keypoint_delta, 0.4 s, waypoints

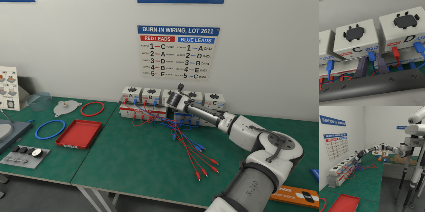R 96 513 652, 12 67 73, 99 -1 -15, 26. Base. Head 7 39. Camera 659, 0 63 78, 100 0 0

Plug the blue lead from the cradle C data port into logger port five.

R517462436449525459449525488 B500500500
